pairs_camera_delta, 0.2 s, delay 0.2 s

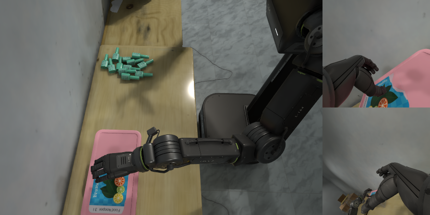R 25 -386 705, 9 84 -53, -100 6 -6, 81, tips 13 -10 103, 18 89 104, 3 90 105, -11 90 102, -24 88 86. L -155 176 632, -49 51 71, 86 14 49, 44, tips 13 -11 104, 18 -67 105, 3 -67 105, -10 -68 102, -23 -69 92. Camera 777, 1 -49 -87

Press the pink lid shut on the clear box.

R: position x=+1 y=+0 z=+0 rotation rx=+0.0 ry=-0.1 rz=+0.0 | L: position x=-15 y=+7 z=+14 rotation rx=+1.8 ry=+2.1 rz=-1.2 thumb thumb_x=+0 thumb_y=+0 thumb_z=+0 index index_x=+0 index_y=+0 index_z=+0 ring ring_x=+0 ring_y=+0 ring_z=+0 little little_x=+0 little_y=+0 little_z=+0
